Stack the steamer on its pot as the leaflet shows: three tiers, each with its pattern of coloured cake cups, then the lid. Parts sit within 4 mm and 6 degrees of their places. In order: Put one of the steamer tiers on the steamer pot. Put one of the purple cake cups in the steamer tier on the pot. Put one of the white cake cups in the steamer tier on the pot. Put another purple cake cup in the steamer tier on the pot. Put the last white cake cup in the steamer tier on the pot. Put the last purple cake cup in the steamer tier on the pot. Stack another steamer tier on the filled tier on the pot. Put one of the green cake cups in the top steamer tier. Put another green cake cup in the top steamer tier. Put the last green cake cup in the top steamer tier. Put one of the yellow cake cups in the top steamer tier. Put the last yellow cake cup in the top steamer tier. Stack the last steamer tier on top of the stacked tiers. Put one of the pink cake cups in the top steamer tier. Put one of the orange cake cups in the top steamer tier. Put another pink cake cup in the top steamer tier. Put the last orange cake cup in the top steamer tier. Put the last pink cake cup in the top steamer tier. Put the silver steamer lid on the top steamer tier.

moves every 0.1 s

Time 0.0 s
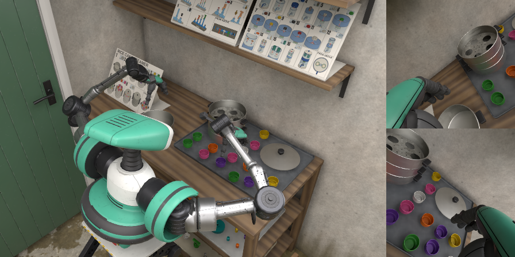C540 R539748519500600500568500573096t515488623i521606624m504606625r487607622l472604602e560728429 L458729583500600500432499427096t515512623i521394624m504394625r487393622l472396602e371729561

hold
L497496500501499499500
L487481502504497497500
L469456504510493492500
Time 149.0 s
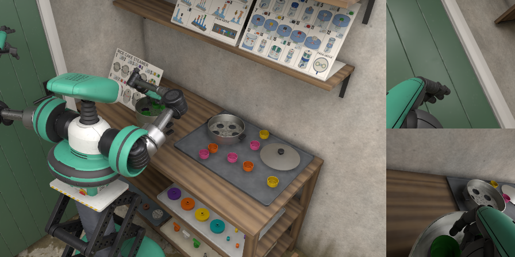C540 R450771636497597523598499517037t515511625i515582625m507544573r490540563l478540558e481717555 L306671600509563577520575437096t515512623i521394624m504394625r487393622l472396602e277736563

R509469495m500500502r500500502
R517467489t500497500i500503500r500500502
R530474481r500500502l501499501
R540483475499500501500e535490471
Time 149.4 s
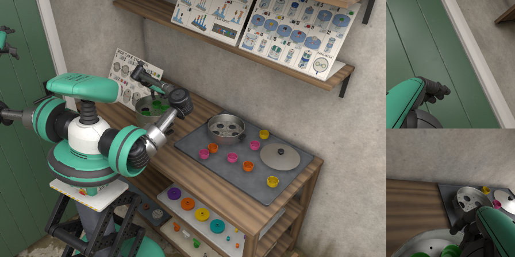C540 R459759630497597523598499518041t515509625i515585625m507544574r490540566l479539560e487712549 L306671600509563577520575437096t515512623i521394624m504394625r487393622l472396602e277736563

R546490472498496501500e539494463
R547493471498492500500e539497458
R548497472497489499500e538502454
R548499472497487499500e534505452
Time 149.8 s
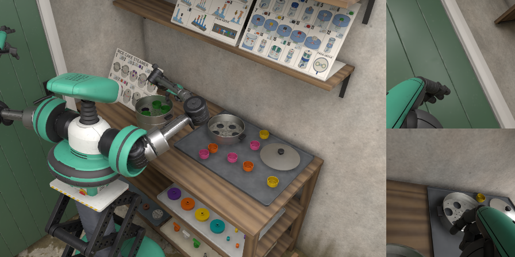C540 R479757618494598519595500530041t515508625i515585625m507544574r490540566l479539560e503711532 L306671600509563577520575437096t515512623i521394624m504394625r487393622l472396602e277736563

R547501472497485499500e530508450
R547503472497485500500e526512449
R547505473497485499500e521513449
R547507473497486499500e516513450
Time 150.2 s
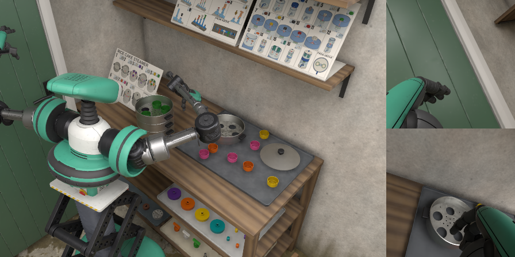C540 R498758606492599514587500550041t515508625i515585625m507544574r490540566l479539560e514715510 L306671600509563577520575437096t515512623i521394624m504394625r487393622l472396602e277736564

R546509472497486499500
R546511472497485499500
R546512472498485498500
R546513472498486498500
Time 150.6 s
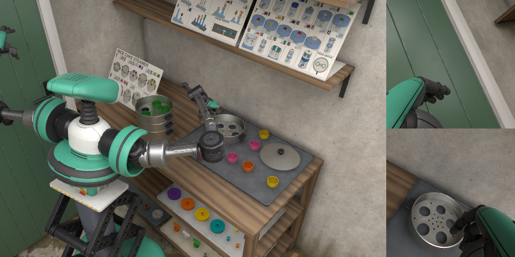C540 R515762596492599509576500565041t515508625i515585625m507544574r490540566l479539560e518722491 L306671600509563577520575437096t515512623i521394624m504394625r487393622l472396602e277736564

R545515472498486499500
R544516472498485499500
R543517472498485498500
R542518472498485498500
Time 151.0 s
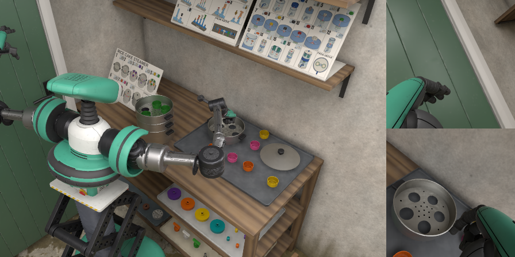C540 R536770583493600505558500581041t515508625i515585625m507544574r490540566l479539560e516728477 L306671600509563577520575437096t515512623i521394624m504394625r487393622l472396602e277736564

R542519471498485498500
R542519470498485498500
R541520470499485497500
R540520470499485497500
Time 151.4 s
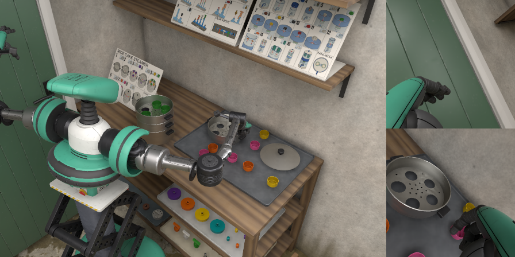C540 R554778570496600501540500592041t515508625i515585625m507544574r490540566l479539560e514731470 L306671600509563577520575437096t515512623i521394624m504394625r487393622l472396602e277736564

R539520469499485498500
R538521468499485498500
R537521466500488498500
R537520465500492498500
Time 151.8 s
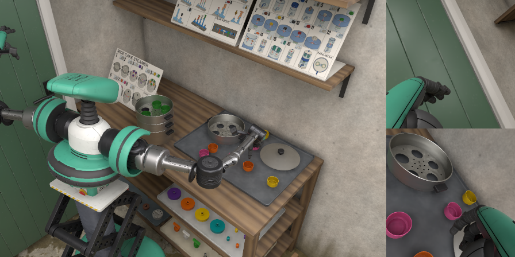C540 R570787557498600500522500597041t515508625i515585625m507544574r490540566l479539560e514733468 L306671600509563577520575437096t515512623i521394624m504394625r487393622l472396602e277736564

R536519464
R535519463
R533518461
R531516460e504500508
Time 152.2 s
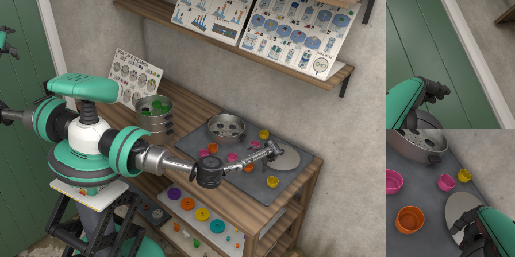C540 R585795540499600500521500598041t515508625i515585625m507544574r490540566l479539560e514734470 L306671600509563577520575437096t515512623i521394624m504394625r487393622l472396602e277736564

R527512462
R523507468
R512506480
hold
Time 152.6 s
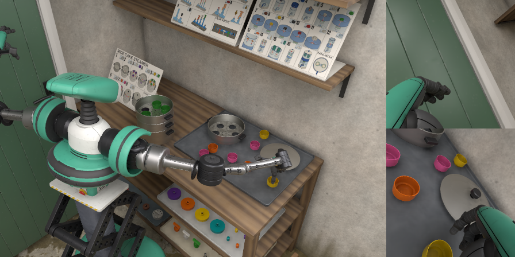C540 R593798529500600500521500598041t515508625i515585625m507544574r490540566l479539560e515735473 L306670599509563577520575437096t515512623i521394624m504394625r487393622l472396602e277736563

hold
R500499500
R501500499
R502505499
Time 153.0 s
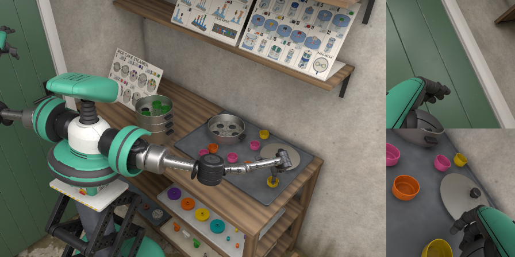C540 R593798529500600500521500598041t515508625i515585625m507544574r490540566l479539560e515735473 L306671600509563577520575437096t515512623i521394624m504394625r487393622l472396602e277736563

R503510500
R502514501
R501515500
R500514499
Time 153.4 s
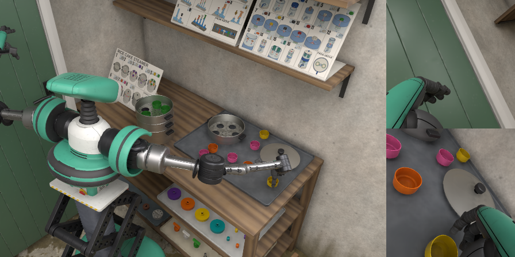C540 R594804529500600499521501598041t515508625i515585625m507544574r490540566l479539560e516736476 L306671600509563577520575437096t515512623i521394624m504394625r487393622l472396602e277736563

R500511500
R500506500
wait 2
Rt500503500i500497500
Rt500505500i500495500
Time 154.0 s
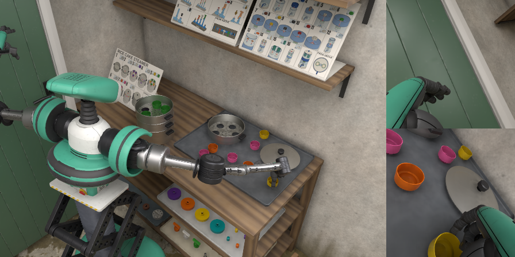C540 R594807529500600500521501598040t515509625i515584625m507544574r490540566l479539560e516738477 L306671600509563577520575437096t515512623i521394624m504394625r487393622l472396602e277736563

Ri500495500
Rt500504500i500495500
Rt500503500i500495500
Rt500503500i500495500
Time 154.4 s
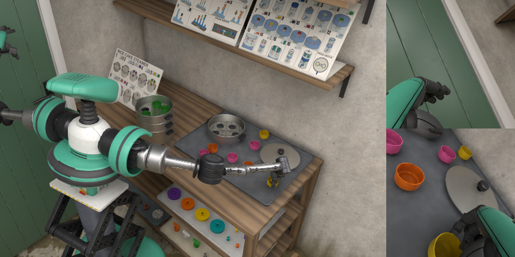C540 R594807529500600499521501598032t515514625i515578625m507544574r490540566l479539560e516738477 L306671600509563577520575437096t515512623i521394624m504394625r487393622l472396602e277736563

Rt500504500i500495500
Rt500499500i500499500
Rt500505499i501495499m500500499r500500499l500500499
Rt500511498i501490498m500500497r500500497l500500497
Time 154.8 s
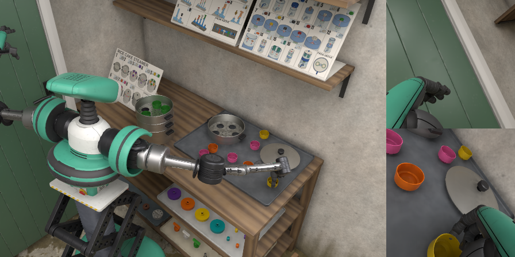C540 R594807529500600499521501598029t515515624i515575625m507544574r490540565l479539559e516737477 L306671600509563577520575437096t515512623i521394624m504394625r487393622l472396602e277736563

Rt501515498i502487498l501500497
Ri501487498m500500497r500500497
Rt501515498i501486498m500500497r500500497l501501497
Rm500500497r500500497
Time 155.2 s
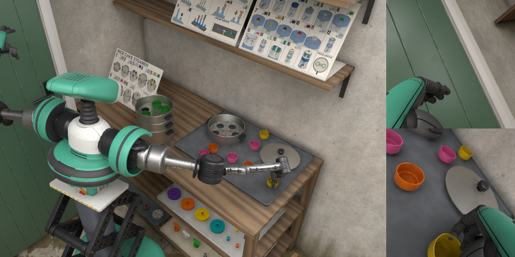C540 R594807529500600499521501598027t515517624i515574625m507544570r490540561l479539556e516737477 L306671600509563577520575437096t515512623i521394624m504394625r487393622l472396602e277736563

Ri502486497m500500497r500500497l500500498
R500498500m500500497r500500497l500500498
R500488500
R498477502500499500500m500500497r500501498l500501498
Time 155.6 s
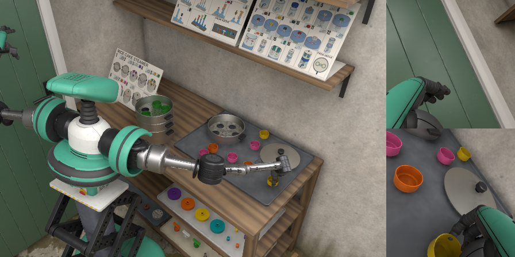C540 R594803529500600500521501598027t515517624i516573625m507544566r491540558l479540553e516737476 L306671600509563577520575437096t515512623i521394624m504394625r487393622l472396602e277736563

R490470509500494500500
R481469518500489500500
R472473527500485500500m500501498r499501499l500501499
R466479532500482501500
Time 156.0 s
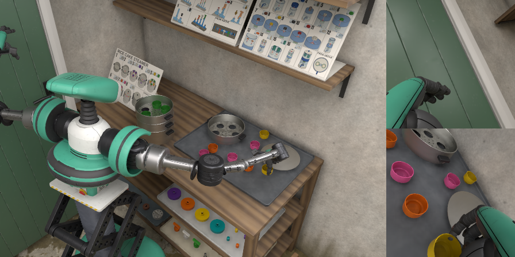C540 R585792538501600500504500600027t515517624i516573625m507545563r490541557l479541552e515734472 L306671600509563577520575437096t515512623i521394624m504394625r487393622l472396602e277736563

R463481533501480501500
R461481533501479501500r500502499l500501499
R461481532500480501500e503494506
R461481532500480501500e503492509
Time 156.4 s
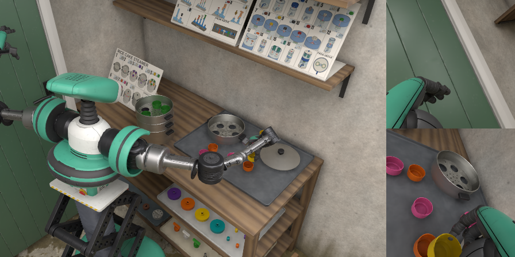C540 R568784551501600500475500597027t515517624i516573625m507545563r490543556l478542551e515732473 L306671600509563577520575437096t515512623i521394624m504394625r487393622l472396602e277736563

R461480531500480501500
R460480531500480501500
R460480531500480501500
R460481530500480501500
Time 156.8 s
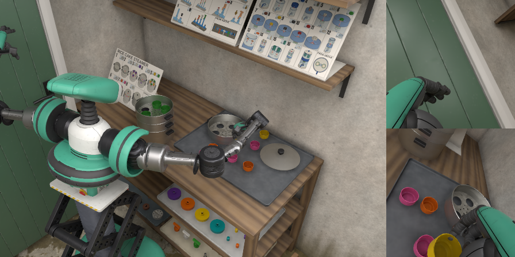C540 R552775564501600500448501585027t515517624i516573625m507545563r490543556l478542551e517730478 L306670600509563577520575437096t515512623i521394624m504394625r487393622l472396602e277736564

R459481529500480501500
R459481529501480501500
R459480528501480500500
R458481527500481500500e501489525
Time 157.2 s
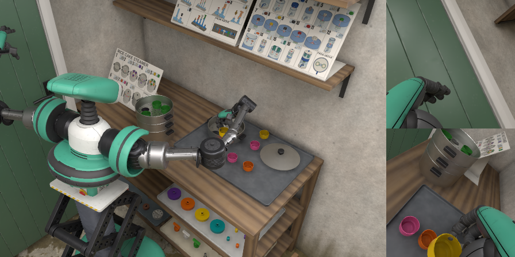C540 R534767576501600500425501566027t515517624i516573625m507545563r490543556l478542551e518727487 L306671600509563577520575437096t515512623i521394624m504394625r487393622l472396602e277736564

R457481527500481501500
R457480526500480501500
R457482525500480501500
R457482525500480501500
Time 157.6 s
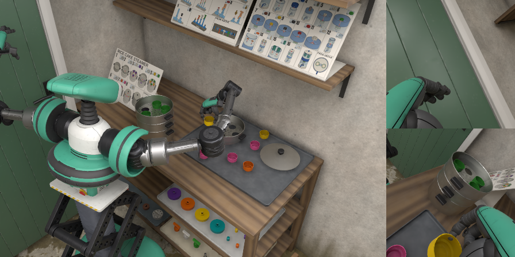C540 R516759587501600500409500542027t515517624i516573625m507545563r490543556l478542551e517723499 L306671600509563577520575437096t515512623i521394624m504394625r487393622l472396602e277736564

R456483524500480500500t502514498e493489534
R454483524500480500500e490486534
R453484523500481501500
R453485522500481501500
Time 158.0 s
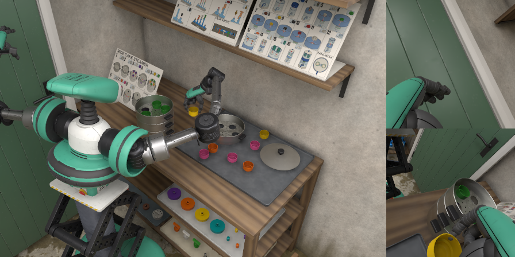C540 R496753597500600500401500514027t516517624i516573625m507545563r490543556l478542551e514719514 L306671600509563577520575437096t515512623i521394624m504394625r487393622l472396602e277736563

R453487520500480501500
R452490519500480500500e482494534
R450494517500480500500e479492534
R449497516500481500500
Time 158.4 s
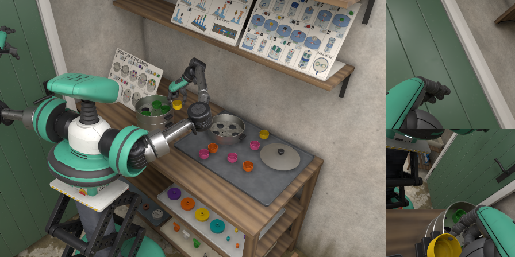C540 R476749605501600500401501485027t516517624i516573625m507545563r490543556l478542551e506716529 L306670600509563577520575437096t515512623i521394624m504394625r487393622l472396602e277736564

R448503513501481501500
R450512509500481501500
R456517506500482501500e481505523
R465520503500484500500e484504518
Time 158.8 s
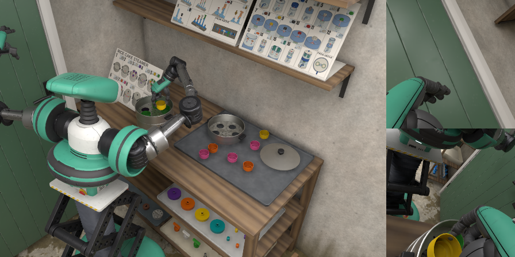C540 R456755609500600500409500459027t516517624i516573625m507545563r490543556l478542551e497717542 L306671600509563577520575437096t515512623i521394624m504394625r487393622l472396602e277736563

R480514500500490500500
R493505499
hold
hold
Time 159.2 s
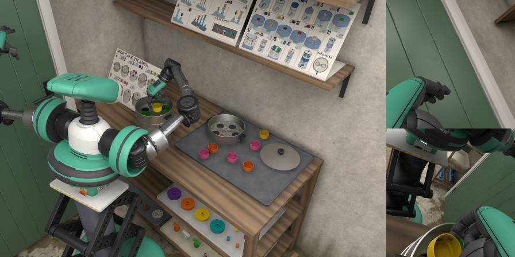C540 R452757608500600500411500454027t516517624i516573625m507545563r490543556l478542551e495718544 L306670600509563577520575437096t515512623i521394624m504394625r487393622l472396602e277736564

hold
hold
R502501505
R503502508
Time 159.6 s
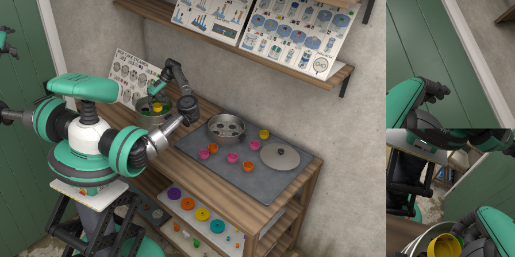C540 R453757610500600500411500454027t516517624i516573625m507545563r490543556l478542551e495718545 L306671600509563577520575437096t515512623i521394624m504394625r487393622l472396602e277736564

R502505506
R501509502
R500516500
R500523499
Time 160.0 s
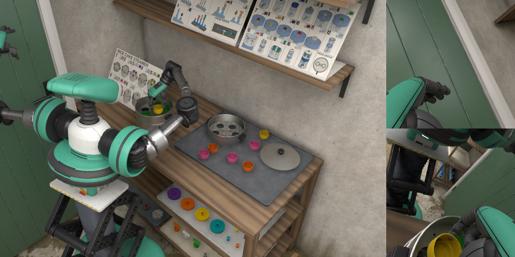C540 R453763611500600500411500454027t516517624i516573625m507545563r490543556l478542551e494721546 L306671600509563577520575437096t515512623i521394624m504394625r487393622l472396602e277736564

R501524500
R500522500e502507499
R500517500
R500513499
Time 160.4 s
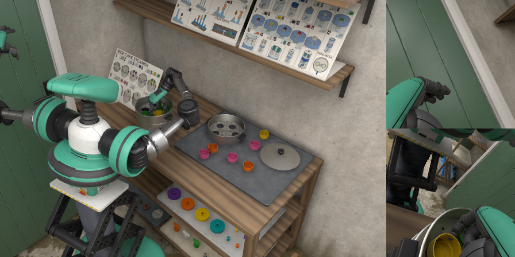C540 R453771611500600500411500454027t516517624i516573625m507545563r490543556l478542551e495724546 L306671600509563577520575437096t515512623i521394624m504394625r487393622l472396602e277736564

R500510499
R500507500
R500504500
R500502500
